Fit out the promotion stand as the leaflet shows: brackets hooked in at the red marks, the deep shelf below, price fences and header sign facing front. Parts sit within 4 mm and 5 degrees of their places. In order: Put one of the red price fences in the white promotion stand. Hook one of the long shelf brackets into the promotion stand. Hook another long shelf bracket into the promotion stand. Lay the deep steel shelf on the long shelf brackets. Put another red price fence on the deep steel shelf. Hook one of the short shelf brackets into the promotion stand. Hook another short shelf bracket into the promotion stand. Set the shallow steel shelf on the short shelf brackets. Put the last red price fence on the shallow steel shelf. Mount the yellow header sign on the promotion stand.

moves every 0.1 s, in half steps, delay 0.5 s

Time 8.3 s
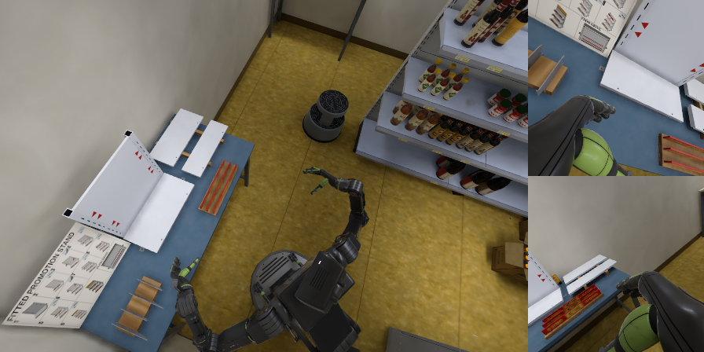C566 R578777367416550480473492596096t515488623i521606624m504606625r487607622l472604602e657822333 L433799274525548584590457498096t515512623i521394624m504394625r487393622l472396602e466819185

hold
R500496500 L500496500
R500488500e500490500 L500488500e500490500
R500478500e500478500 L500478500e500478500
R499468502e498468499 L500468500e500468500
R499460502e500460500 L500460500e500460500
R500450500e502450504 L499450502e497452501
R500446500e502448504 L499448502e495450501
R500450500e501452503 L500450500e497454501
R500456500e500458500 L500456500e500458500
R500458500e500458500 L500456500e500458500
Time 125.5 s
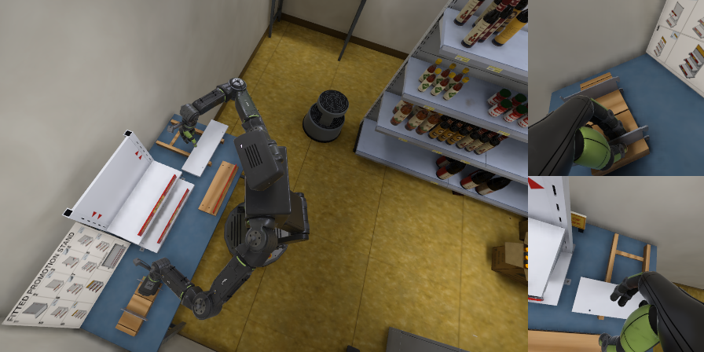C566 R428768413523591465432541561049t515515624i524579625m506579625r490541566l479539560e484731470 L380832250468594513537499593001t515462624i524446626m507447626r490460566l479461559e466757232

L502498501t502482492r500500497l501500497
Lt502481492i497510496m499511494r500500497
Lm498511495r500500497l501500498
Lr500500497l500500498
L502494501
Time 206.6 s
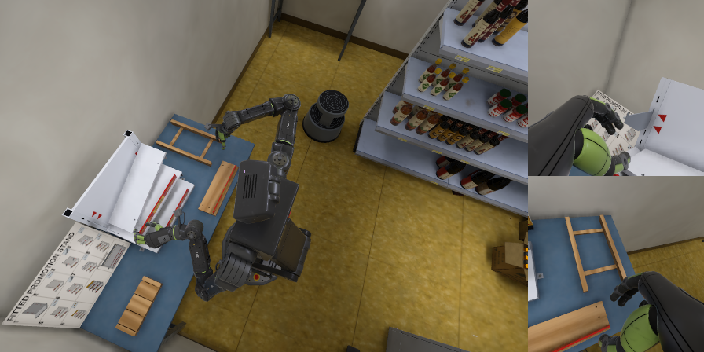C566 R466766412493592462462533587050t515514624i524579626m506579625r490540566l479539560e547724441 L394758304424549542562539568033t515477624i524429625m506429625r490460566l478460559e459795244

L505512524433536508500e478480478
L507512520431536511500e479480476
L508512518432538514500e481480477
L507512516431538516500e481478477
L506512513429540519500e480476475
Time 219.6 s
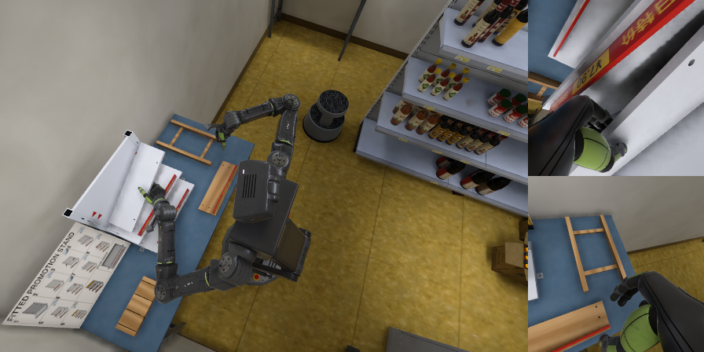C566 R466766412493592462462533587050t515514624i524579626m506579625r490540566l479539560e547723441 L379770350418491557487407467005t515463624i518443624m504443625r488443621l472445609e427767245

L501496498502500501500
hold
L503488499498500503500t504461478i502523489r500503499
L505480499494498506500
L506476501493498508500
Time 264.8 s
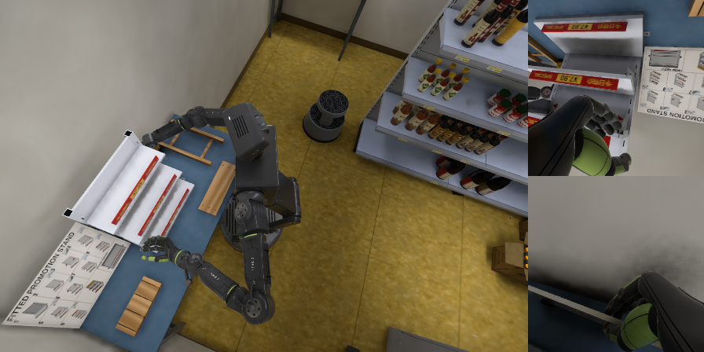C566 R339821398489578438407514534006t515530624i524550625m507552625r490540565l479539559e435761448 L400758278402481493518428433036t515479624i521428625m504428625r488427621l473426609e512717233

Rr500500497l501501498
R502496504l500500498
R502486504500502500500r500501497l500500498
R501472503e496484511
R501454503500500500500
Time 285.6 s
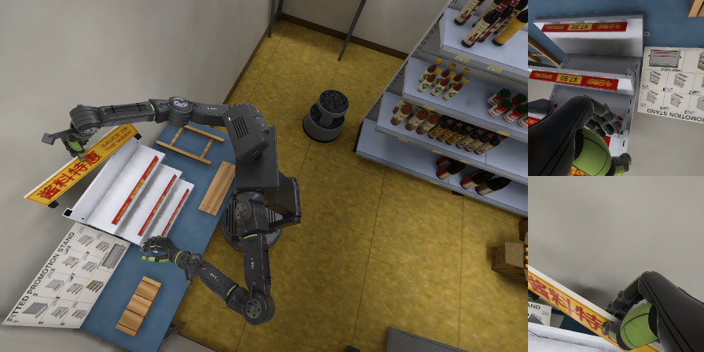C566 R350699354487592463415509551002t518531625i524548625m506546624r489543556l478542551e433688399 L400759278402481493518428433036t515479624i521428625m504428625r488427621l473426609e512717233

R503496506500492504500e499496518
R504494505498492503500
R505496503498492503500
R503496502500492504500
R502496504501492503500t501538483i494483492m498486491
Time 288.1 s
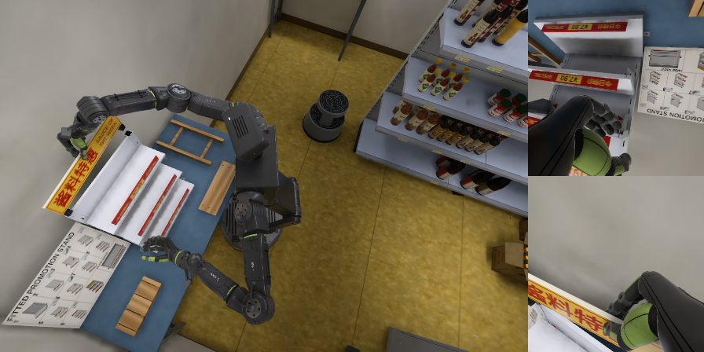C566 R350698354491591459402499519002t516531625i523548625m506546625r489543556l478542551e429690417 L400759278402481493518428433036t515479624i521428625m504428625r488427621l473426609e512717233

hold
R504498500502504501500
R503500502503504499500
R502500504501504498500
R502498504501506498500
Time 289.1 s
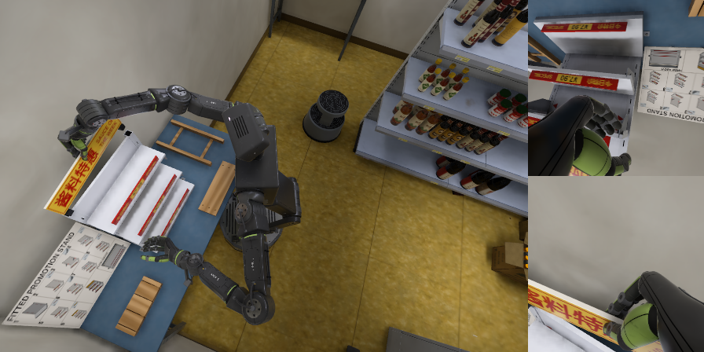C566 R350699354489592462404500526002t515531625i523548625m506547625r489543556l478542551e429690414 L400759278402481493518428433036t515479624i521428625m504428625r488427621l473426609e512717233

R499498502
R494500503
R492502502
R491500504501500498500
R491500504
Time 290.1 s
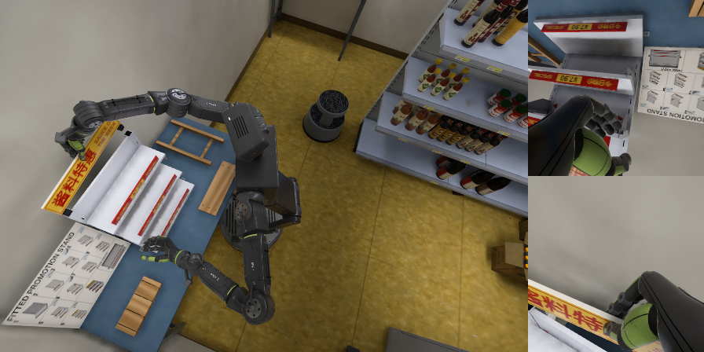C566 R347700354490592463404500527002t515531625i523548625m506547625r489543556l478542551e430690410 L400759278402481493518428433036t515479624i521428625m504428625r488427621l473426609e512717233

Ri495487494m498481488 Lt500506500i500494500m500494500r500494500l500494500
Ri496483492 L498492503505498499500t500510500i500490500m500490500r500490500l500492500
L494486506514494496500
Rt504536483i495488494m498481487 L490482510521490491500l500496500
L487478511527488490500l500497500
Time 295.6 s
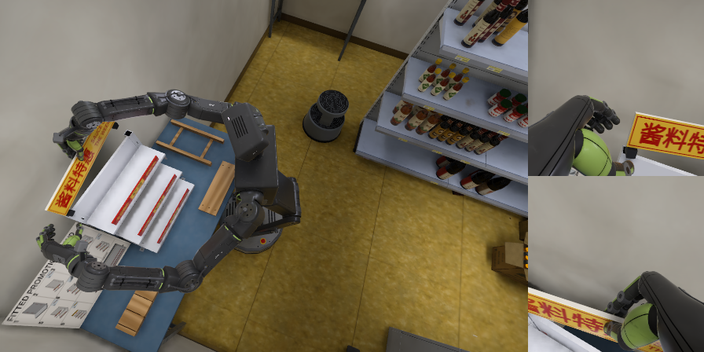C566 R346700354490592463404500527002t515532624i525548625m506549625r489543556l478542551e430690409 L352705293469545584594527520056t515489624i521418625m504418625r488417621l473415609e448740257

hold
hold
hold
Ri493483491
hold
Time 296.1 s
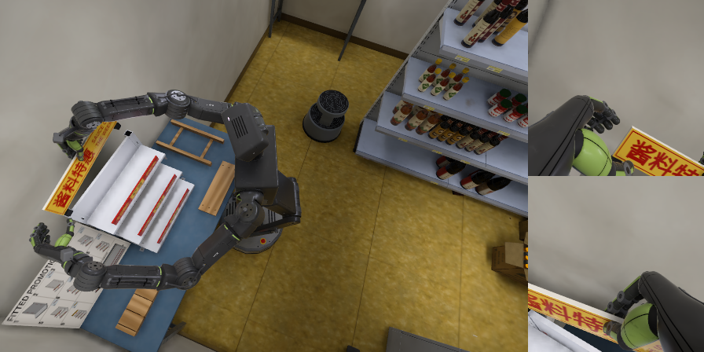C566 R346700354490592463404500527002t515531625i525548625m506548625r489543556l478542551e430690409 L348701294469526591595513529056t515489624i521418625m504418625r488417621l473415609e447740259

L506496506
L506496506502500501500
hold
Rt506537483i493481491m498482488 L503496502500500500500
hold
hold
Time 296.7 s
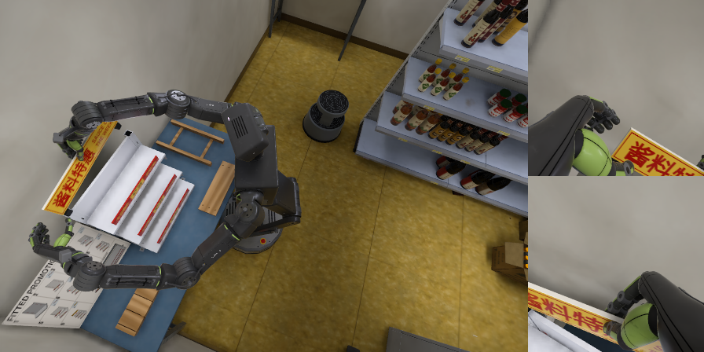C566 R346700354490592463404500527002t515531625i524548625m506548625r489543556l478542551e430690409 L348701294469526591595513529056t515489624i521418625m504418625r488417621l473415609e447740259

R506500501
R508504498i493483492
R507508500
R506508501
R507508504
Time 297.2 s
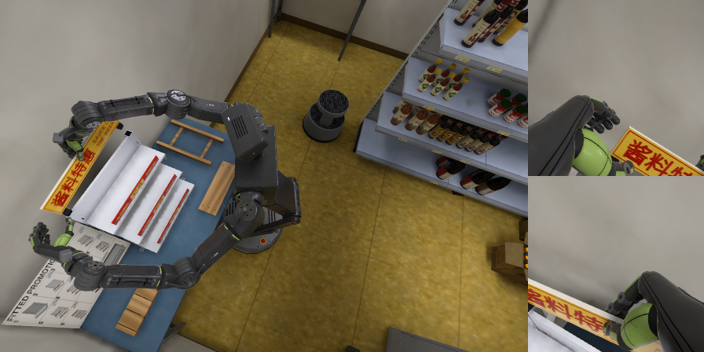C566 R346700354490592463404500527002t515531625i524547625m506548625r489543556l478542551e430690409 L349700294468525591595513529056t515489624i521418625m504418625r488417621l473415609e447741259

R506510501500500500500
R504508500
hold
hold
R506500497500500500500
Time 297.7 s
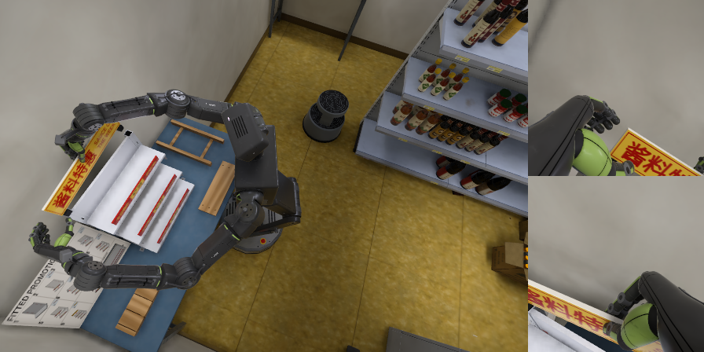C566 R347702353489592463404500527002t515531625i524547625m506547625r489543556l478542551e429691410 L349700294468525591595513529056t515489624i521418625m504418625r488417621l473415609e447741259

R509500496500502500500
R509500496503504499500
R507502495
R507500495500502500500
R507502495500502500500
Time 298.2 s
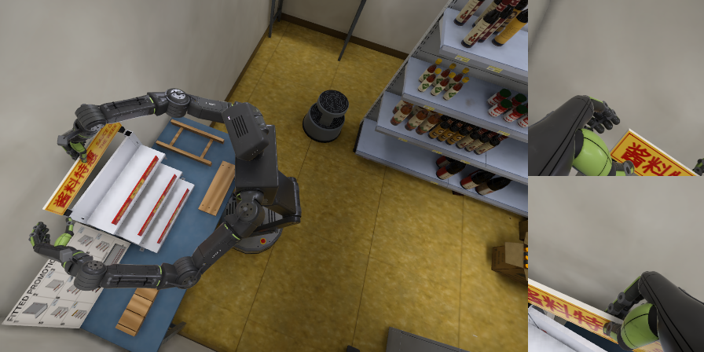C566 R347703354489592463404500528002t515531625i524547625m506547625r489543556l478542551e429692412 L349700294469525591595513529056t515489624i521418625m504418625r488417621l473415609e447741259

R507502495501502498500
R507502495501502498500
R508500493500504500500
R508500493
R508502493503502499500
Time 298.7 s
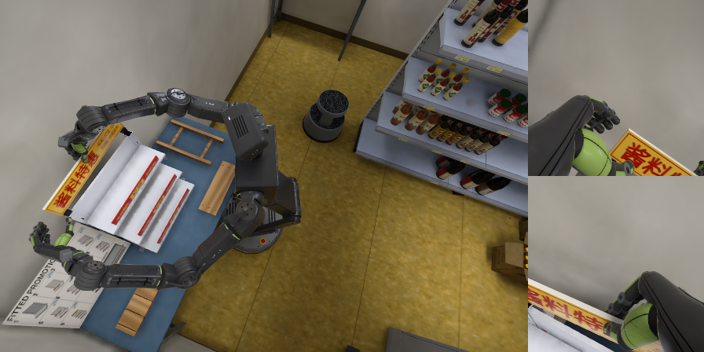C566 R348703353488593464405500530002t515531625i524547625m506547625r489543556l478542551e429691411 L349700295468525591595513529056t515489624i521418625m504418625r488417621l473415609e447741259

R507502495503502499500
hold
R505502496
hold
hold
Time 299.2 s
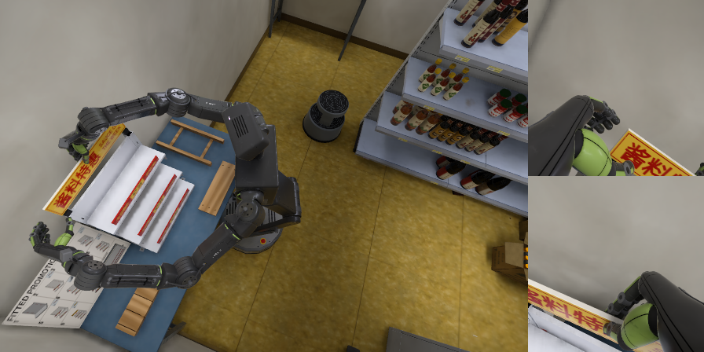C566 R350704353488593465406500533002t515531625i524547625m506547625r489543556l478542551e429691411 L349700295468525591595513529056t515489624i521418625m504418625r488417621l473415609e447741259

hold
R505506499
R507510500m498483488
R505512499
R504512498
R504516498e499504502
R502514501e499502502
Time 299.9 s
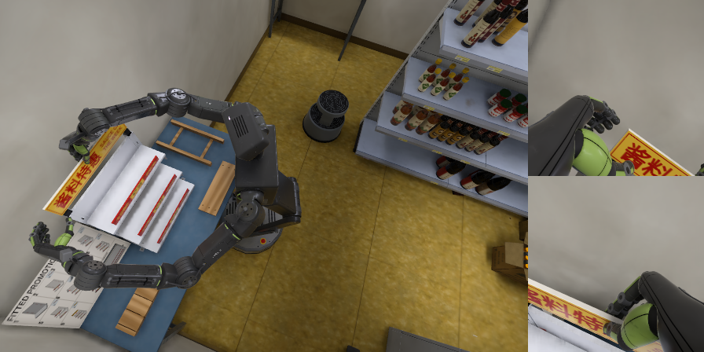C566 R350704353487593466406500534002t515531625i524547625m506547625r489543556l478542551e429691412 L349700295468525591595513529056t515489624i521418625m504418625r488417621l473415609e447741259

R504506505 L504496505
R505508503
R503510502
R503510499
R503510499
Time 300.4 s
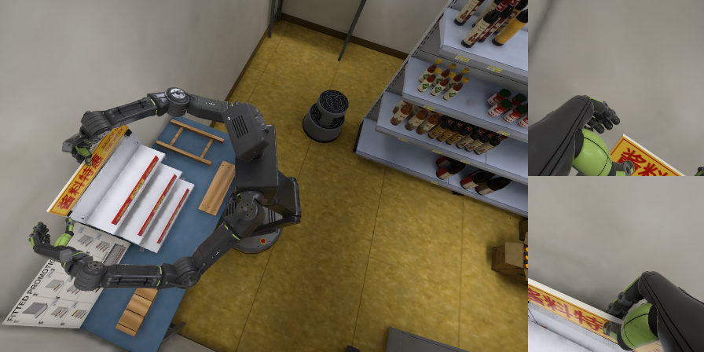C566 R350707352488593466406500534002t515531625i524547625m506547625r489543556l478542551e428692413 L349701294468525591595512529056t515489624i521418625m504418625r488417621l473415609e447741259

R504510498
hold
R502498501500500500500
R501498498
hold
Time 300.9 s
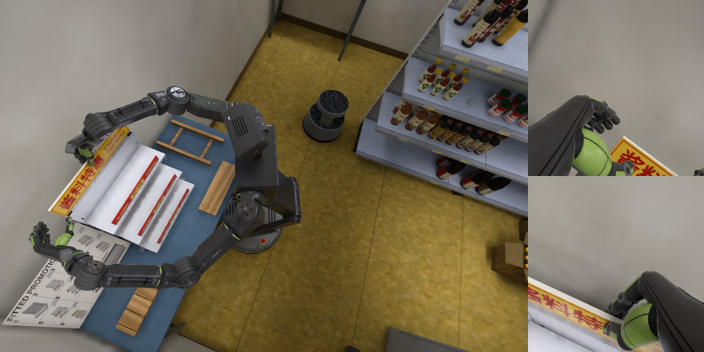C566 R351710353487593466406500534002t515531625i524547625m506547625r489543556l478542551e428693416 L349700295468525591595513529056t515489624i521418625m504418625r488417621l473415609e447741259

hold
Rt506538482i493483491m498484489
hold
R503498502
hold
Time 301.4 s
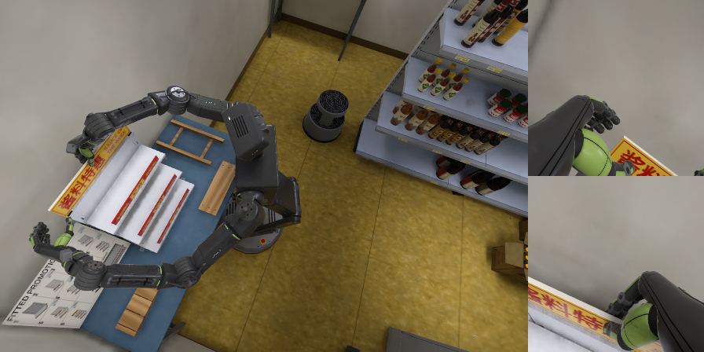C566 R350710353487593465406499534002t515531625i524547625m506547625r489543556l478542551e428693416 L349701295468525591595512529056t515489624i521418625m504418625r488417621l473415609e447741259

hold
hold
hold
R502496504
hold
hold
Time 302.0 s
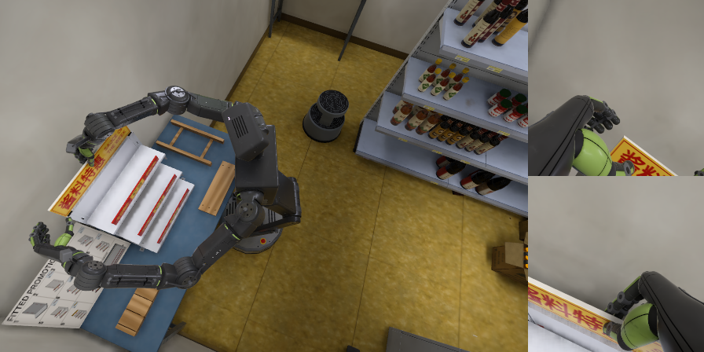C566 R350710353487593465406500534002t515531625i525547625m506547625r489543556l478542551e428693416 L349700294468525591595513529056t515489624i521418625m504418625r488417621l473415609e447741259

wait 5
R503498502t504529489i494486493m499488492
R504498500t501510497i498495498m500496497
R505500496t500499500i500501500m500501500
Rt500497500i500503501m500503500
Rt501496500i500505501m500505500
Rt501492499i501516499m500518500r500498504l501498502
Rt500496499i500516500m500514500l501498505
Rt500502500i499511500r500498507l501498505
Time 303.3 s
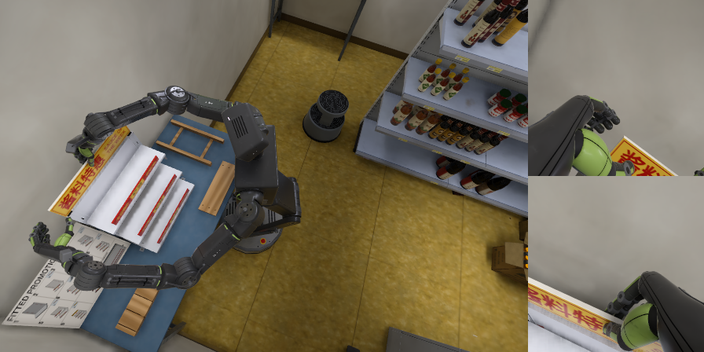C566 R350710353487593465406499534004t515529625i525548625m506548625r489543556l478542551e428693416 L349700295468525591595513529056t515489624i521418625m504418625r488417621l473415609e447741259

Rt500506500r500500504l500499502
Rr500500503l500500502
Rm500500501r500500502l500500502
Rr500500502
R503496502r500500502l500500502
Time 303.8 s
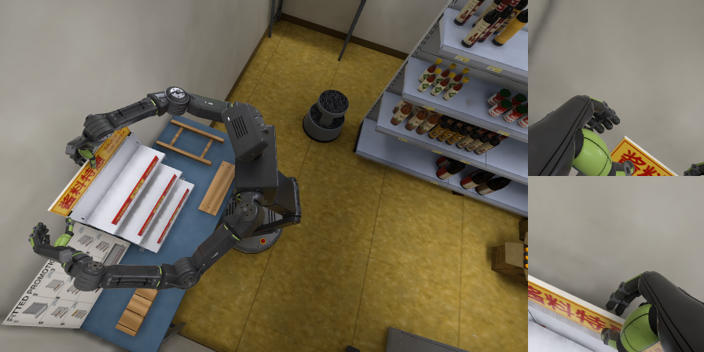C566 R350710352487593466406499534026t515523624i525564625m506564625r490541560l479540554e428693416 L349701294468525591595512529056t515489624i521418625m504418625r488417621l473415609e447741259

hold
R503494502
R503488502r500499501l501500501
R505476503
R504462505
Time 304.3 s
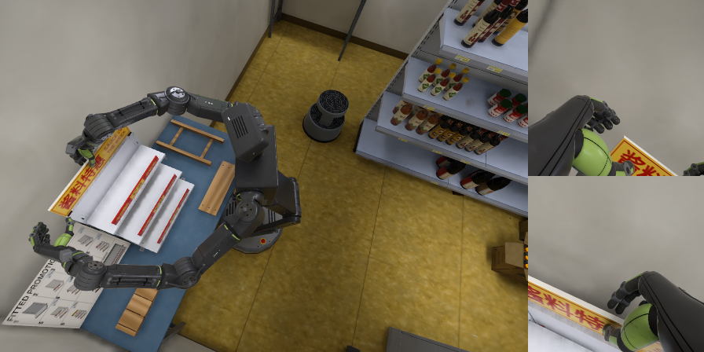C566 R350710352487593466406499534022t515528624i524565626m506565626r490541565l478539558e428693416 L349701294468525591595513529056t515489624i521418625m504418625r488417621l473415609e447741259

R502452504
R503440502
R505434503
R506452506497500501500
R506478506496500500500
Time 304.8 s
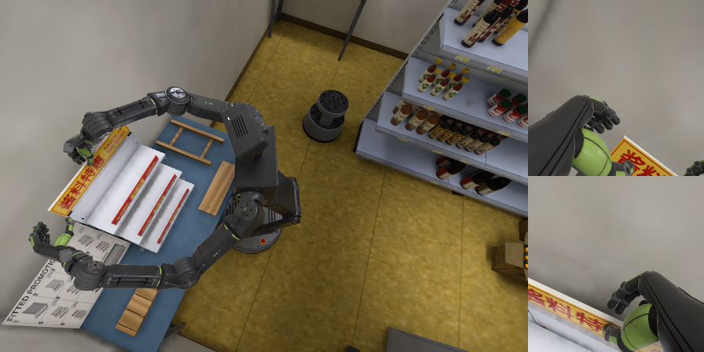C566 R350705352487593465406499534022t515528624i524565626m506565626r490540566l479539560e429691413 L349701294468525591595513529056t515489624i521418625m504418625r488417621l473415609e447741259

hold
R503498506499500502500
R504500505
hold
hold
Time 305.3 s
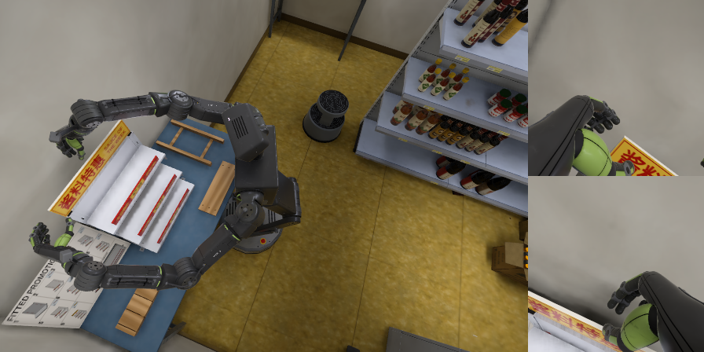C566 R351693352487592464406500534022t515528624i524565626m506565626r490540566l479539560e433686405 L349700294468525591595513529056t515489624i521418625m504418625r488417621l473415609e447741259

hold
hold
hold
R505500503
hold
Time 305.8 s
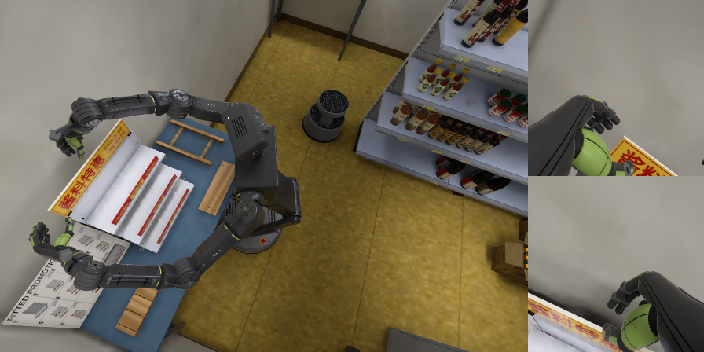C566 R351693353487592464406500534022t515528624i524565626m506565626r490540566l479539560e433686406 L349701294468525591595513529056t515489624i521418625m504418625r488417621l473415609e447741259

hold
R504500505
hold
B498501500
B490504500
B480509500
B469514500
B460518500
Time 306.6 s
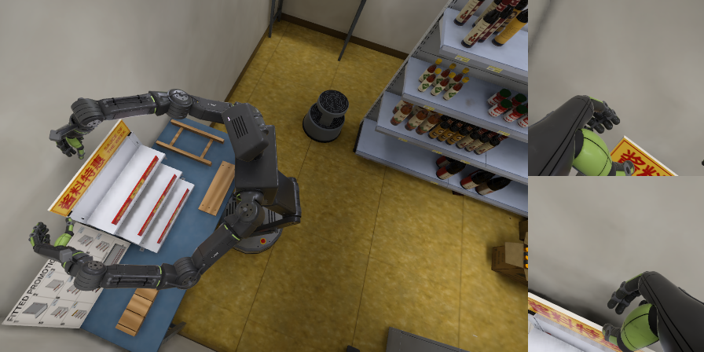C566 R351693353487592464406500534022t515528624i524565626m506565626r490540566l479539560e433686406 L349701294468525591595513529056t515489624i521418625m504418625r488417621l473415609e447741259

B452522500
B446525500
B442526500
B439527500
B439527500
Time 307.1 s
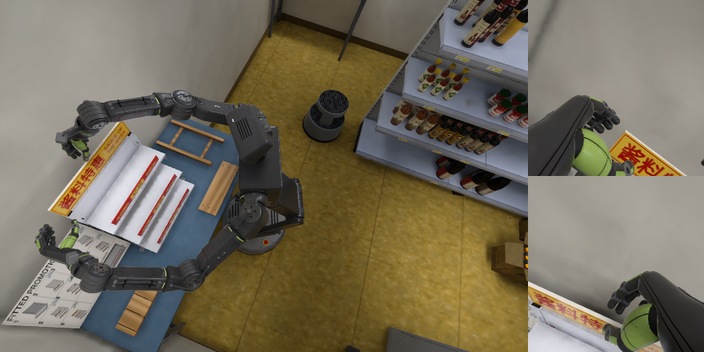C566 R360694349487592464406500534022t515528624i524565626m506565626r490540566l479539560e445685402 L358701291469525591595512529056t515489624i521418625m504418625r488417621l473415609e460741253

B441527500
B444525500
B450523500
B456520500
B465516499
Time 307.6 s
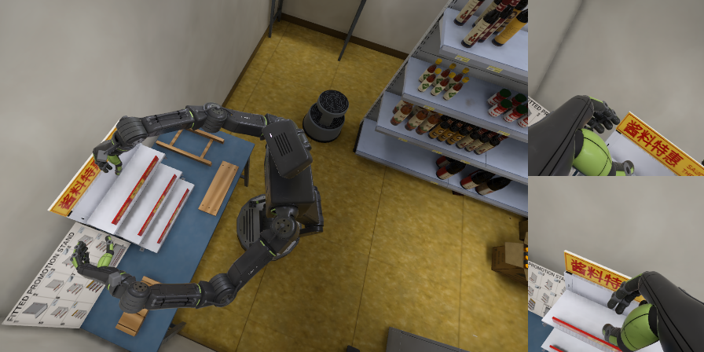C566 R391693336487592464406500534022t515528624i524565626m506565626r490540566l479539560e477686388 L389700278469525592595513529056t515489624i521418625m504418625r488417621l473415609e491741241

B475511500
B486506500
hold
hold
hold
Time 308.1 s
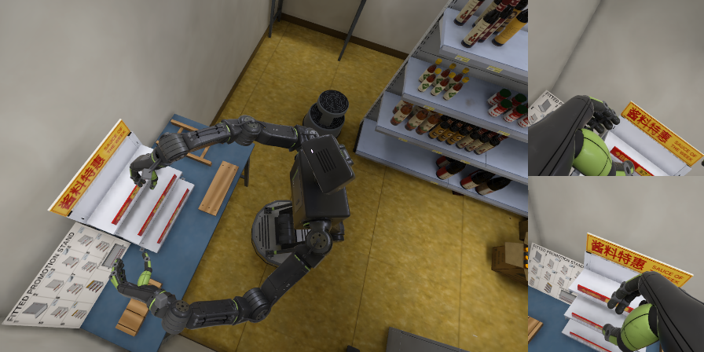C566 R419693324487592464406500534022t515528624i524565626m506565626r490540566l479539560e502686377 L417700266468525592595513529056t515489624i521418625m504418625r488417621l473415609e516741231

hold
hold
hold
hold
hold
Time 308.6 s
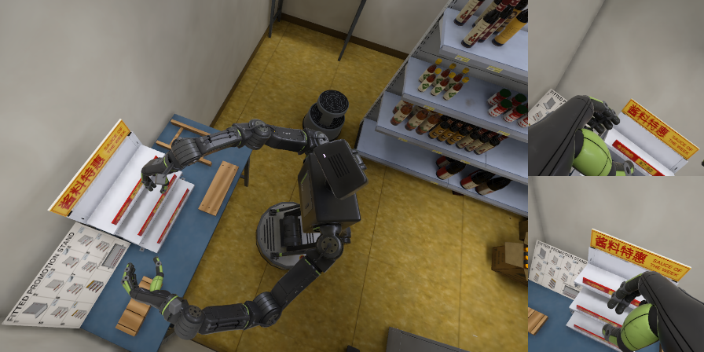C566 R424694323487592464406500534022t515528624i524565626m506565626r490540566l479539560e506686376 L422701265469525591595513529056t515489624i521418625m504418625r488417621l473415609e520741230

hold
hold
R505498503
hold
hold
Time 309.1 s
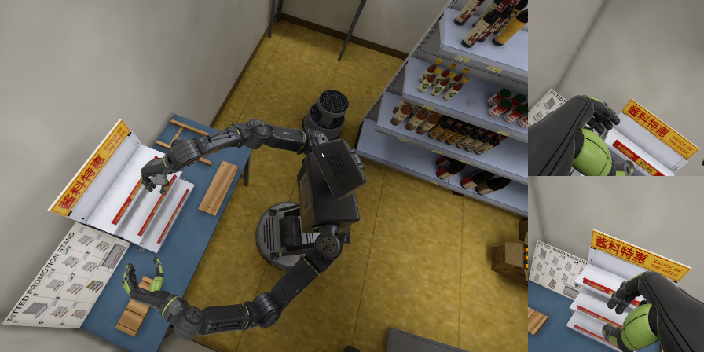C566 R424693323487592464406500534022t515528624i524565626m506565626r490540566l479539560e506686376 L422700264468525592595513529056t515489624i521418625m504418625r488417621l473415609e520741229

hold
hold
hold
hold
hold
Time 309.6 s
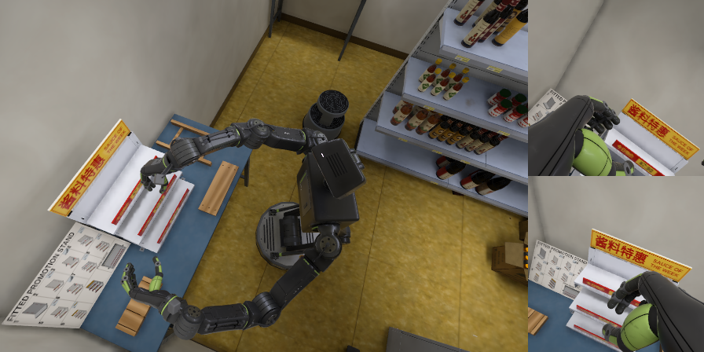C566 R424693323487592464406500534022t515528624i524565626m506565626r490540566l479539560e506686376 L422700265469525592595513529056t515489624i521418625m504418625r488417621l473415609e520741229

hold
hold
hold
hold
hold
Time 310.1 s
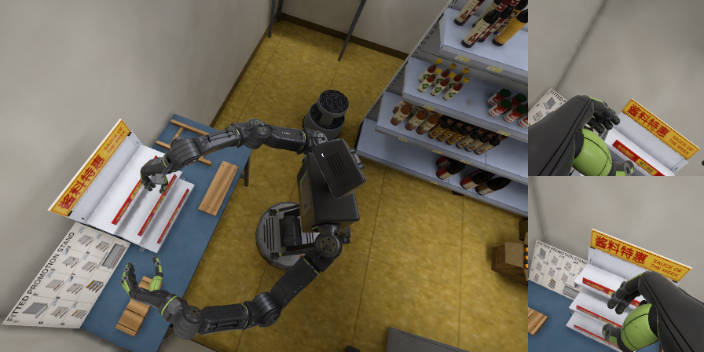C566 R424693323487592464406500534022t515528624i524565626m506565626r490540566l479539560e506686376 L422701265469525592595513529056t515489624i521418625m504418625r488417621l473415609e520741229

hold
hold
hold
hold
hold
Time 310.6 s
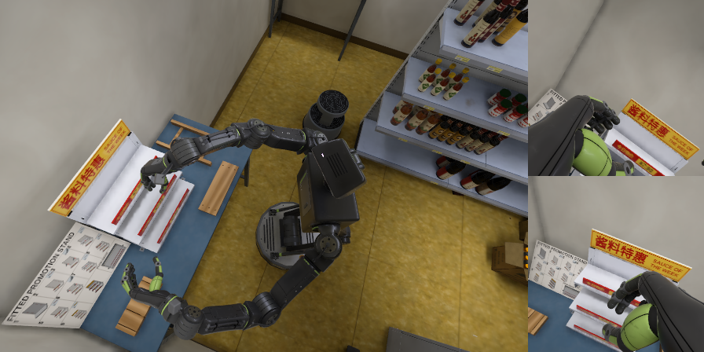C566 R424693323487592464406500534022t515528624i524565626m506565626r490540566l479539560e506686376 L422701265469525592595513529056t515489624i521418625m504418625r488417621l473415609e520741229

done
